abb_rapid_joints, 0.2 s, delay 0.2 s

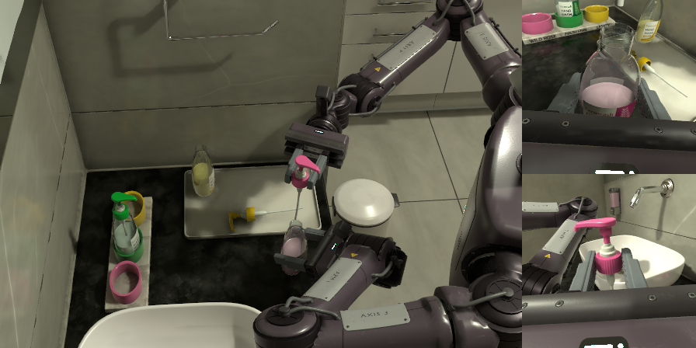R joints 100 61 -116 122 19 30 87, 428 20 1109, 2 100 7, 100 -2 0, 30. L joints 87 28 -116 132 -40 -91 -30, 441 18 904, 92 -18 -34, -19 -98 0, 65. Torso joints 657. Base. Camera 225 827 2014, 22 -64 -73, -94 -33 0
T_ROB_R: MoveAbsJ [100.4,61.1,-115.8,122.0,18.8,29.8,86.9], vmax, fine, tool0;
T_ROB_R: g_MoveTo 30.5;
T_ROB_L: MoveAbsJ [86.7,27.7,-116.4,132.1,-39.9,-91.1,-30.2], vmax, fine, tool0;
T_ROB_L: g_MoveTo 64.7;
Set_torso [657.4];
Set_base [0.0,0.0,0.0];

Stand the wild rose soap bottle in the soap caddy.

T_ROB_R: MoveAbsJ [99.4,60.5,-117.2,121.6,19.9,30.1,85.3], vmax, fine, tool0;
T_ROB_R: g_MoveTo 0.0;
T_ROB_L: MoveAbsJ [86.8,27.7,-116.5,132.1,-39.9,-91.1,-30.1], vmax, fine, tool0;
T_ROB_L: g_MoveTo 54.8;
Set_base [-0.1,0.0,0.0];
